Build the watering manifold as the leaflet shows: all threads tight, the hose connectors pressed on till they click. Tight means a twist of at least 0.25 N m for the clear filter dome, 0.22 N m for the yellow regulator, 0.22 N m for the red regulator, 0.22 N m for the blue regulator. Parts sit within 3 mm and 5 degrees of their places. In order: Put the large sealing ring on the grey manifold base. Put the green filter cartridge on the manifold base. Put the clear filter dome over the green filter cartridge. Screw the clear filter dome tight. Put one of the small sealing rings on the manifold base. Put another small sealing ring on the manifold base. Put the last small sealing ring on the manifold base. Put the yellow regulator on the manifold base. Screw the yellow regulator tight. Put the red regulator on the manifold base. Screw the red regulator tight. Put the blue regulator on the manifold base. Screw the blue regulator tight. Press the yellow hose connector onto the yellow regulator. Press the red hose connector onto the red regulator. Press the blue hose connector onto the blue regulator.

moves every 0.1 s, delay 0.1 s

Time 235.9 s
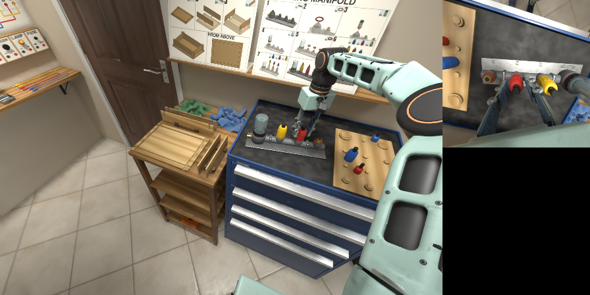C546 R580625393500600500401500490041e582544305

R500500500500463500500
R501500500500455500500
R500500500500454500500
R500500500500455500500e507508501
R500500500500454500500
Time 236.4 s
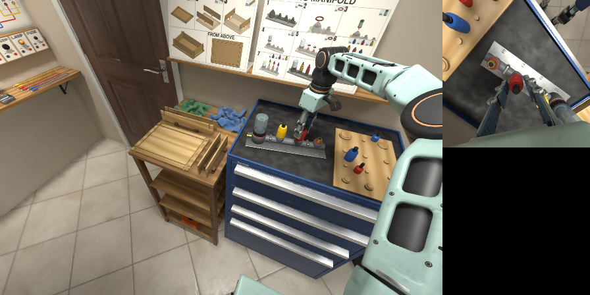C546 R580625393500600500432500427041e586547305

R500500500500454500500
R500499500500457499500
R502495501500472499500
R505492501500487498508
R511491502500492495500
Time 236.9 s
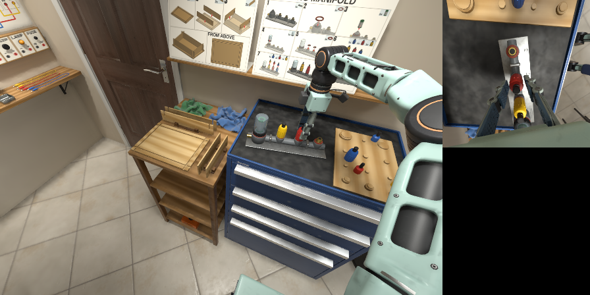C546 R581623393501600500494500400042e587548305

R517492503500490493500
R521494504500488491500e499500501
R523497504501486490500
R524498505502486490500
R525498505502486490500
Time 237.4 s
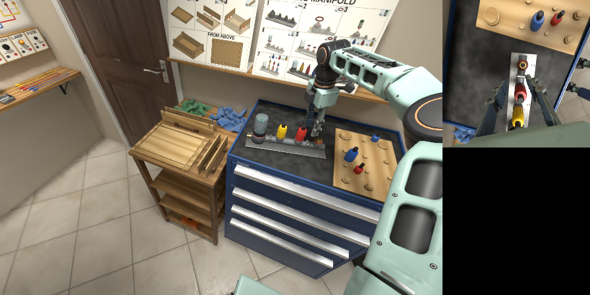C546 R592620394516599503517500401049e586547304

R524498504503485490500
R524498502503485490500
R523497500504486491500
R522498499505486491500
R520499497505486492500
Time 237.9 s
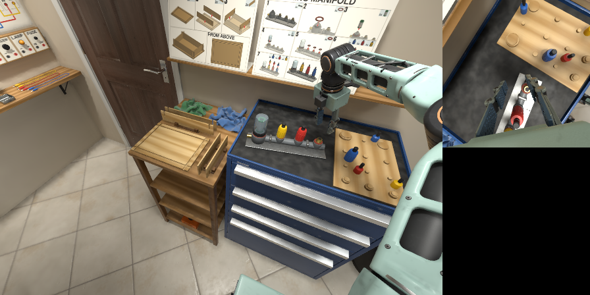C546 R605619396531594515543500410049e591541297

R519499494505485492500e515488475
R519498492506485492500e515487472
R518499490506486492500e513486470
R516498488507486493500
R515499487507485493500
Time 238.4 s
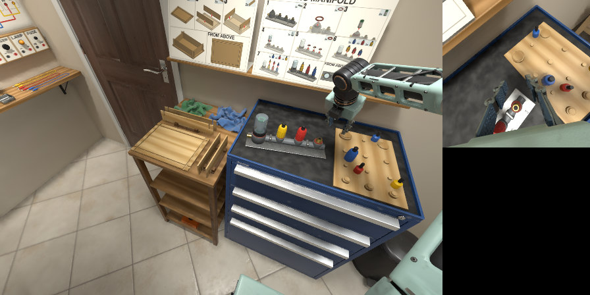C546 R615618392539585534566500425049e598534282

R515500484507485494500
R514500482507486494500
R514499481508486495500
R512500481508486495500e510493462
R513501480508485495500
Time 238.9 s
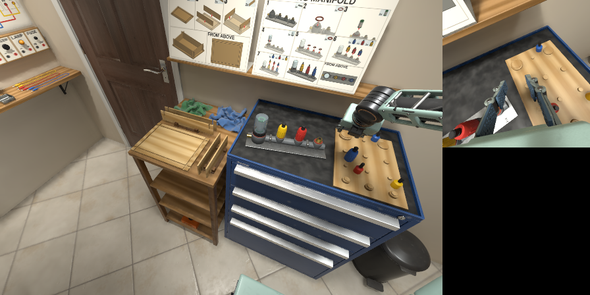C546 R623618382537574557584500446049e602527262

R511501481508486497500
R510503483508487498500
R508506487506490498500
R505510492504494499500
R502510497502497499500
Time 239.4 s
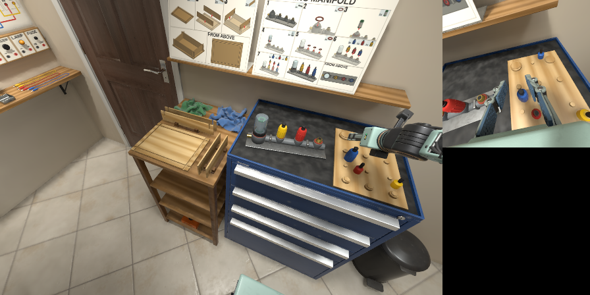C546 R628620373526563573594499466049e610533245

hold
R501502500
hold
hold
hold
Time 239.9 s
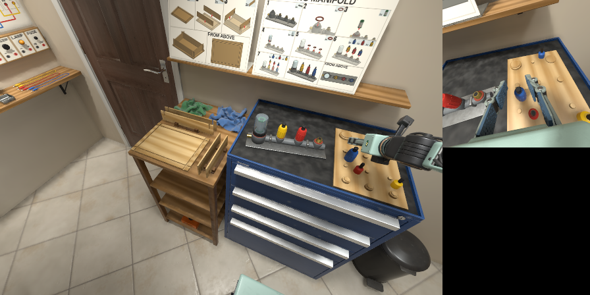C546 R629622373525562574595499468049e612535244

R500505499500500501500
R500511499
R500517499
R499521500
R499523500
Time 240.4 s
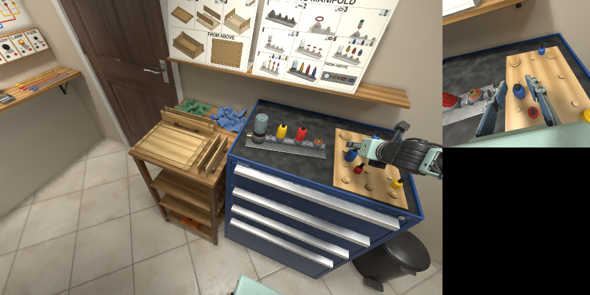C546 R629629372525563574595500468049e616541244

R500523500
R500519500
R500513500
R500507499
hold
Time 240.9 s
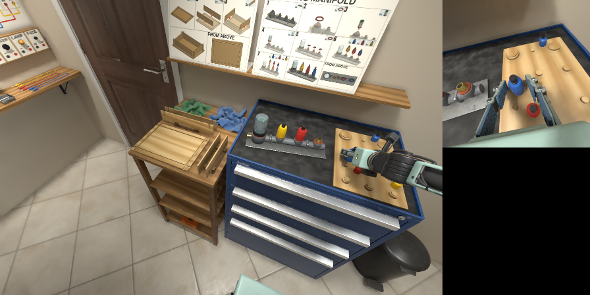C546 R628638372525563574595500468049e621550245

hold
hold
hold
R500500500500500500472
hold
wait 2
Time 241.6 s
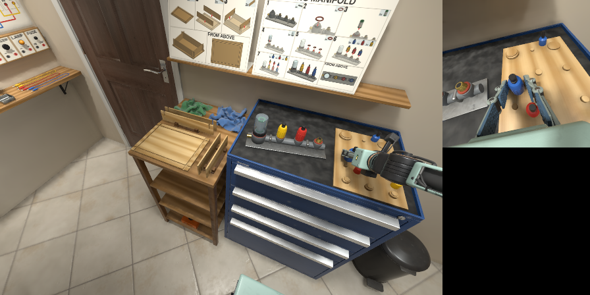C546 R628638372525563574595500468033e621550245

hold
hold
R500496500
R500490500500501500500
R496480502
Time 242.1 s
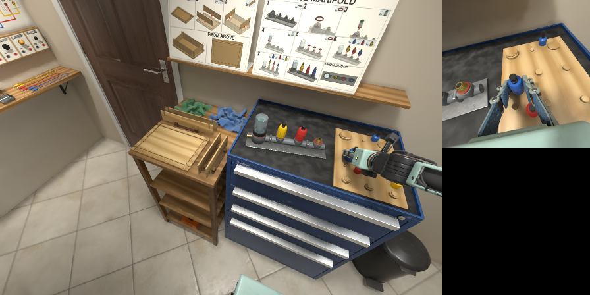C546 R628637372525563574595500468032e620549245

R489470506500501500500e486474504
R477468512500501500500
R464474518500502500500
R456480522500502500500
R456485523500502500500e488491530
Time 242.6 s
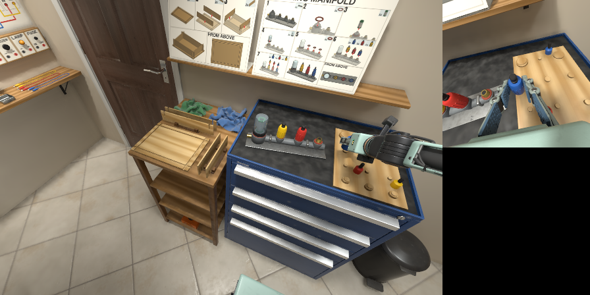C546 R616622378527563573594500465032e612536253

R461491519500502500500e490497529
R469496515500502500500e493500524
R479501511e496503518
R489506506e501506511
R496507502
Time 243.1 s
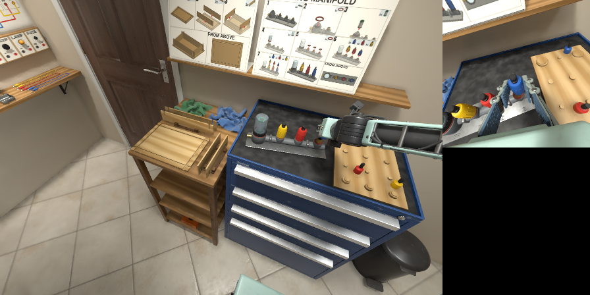C546 R599620387529563572593500462032e609537264

hold
hold
R500500500
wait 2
R500501500
R500504499
R500505499
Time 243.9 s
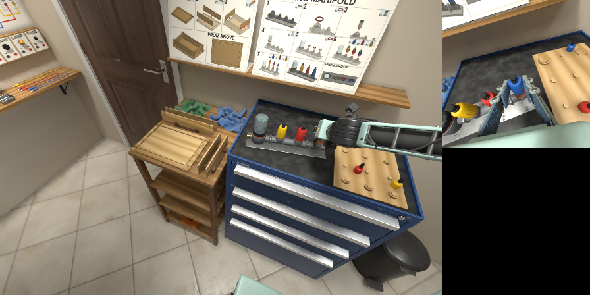C546 R599622388529563572593500462032e610538265

R500505499
R500506499
R500506500
R500505500
R500505500
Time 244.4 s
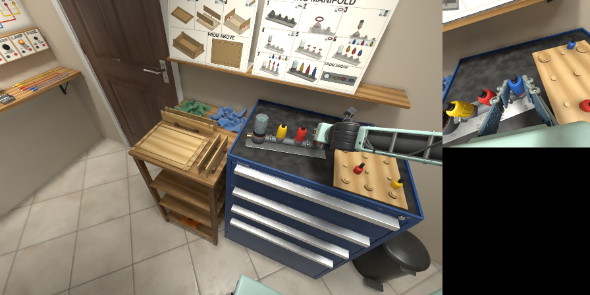C546 R599625387529563572593500462032e611540266

R500507500
R500500501
hold
hold
hold
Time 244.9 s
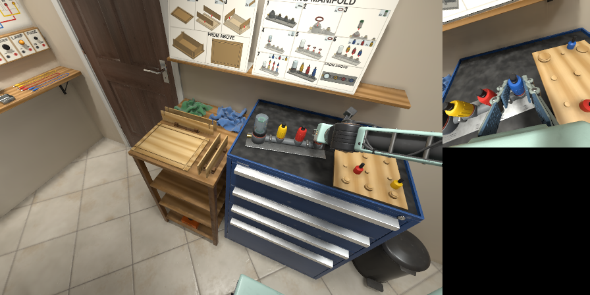C546 R599624387529563572593500462032e611540266

hold
hold
R500501501500500500515
hold
hold
hold
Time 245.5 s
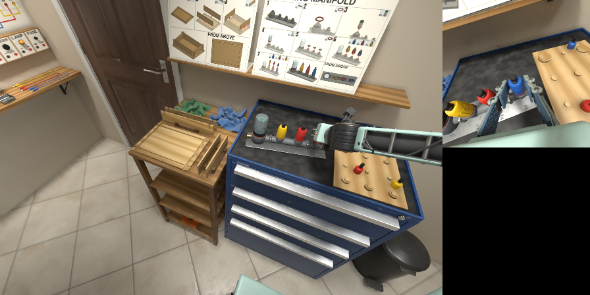C546 R599625387529563572593500462047e611540266

hold
R500500499498502500500
R500500500497504501500
R500500501495507502500
R501500501492511504500
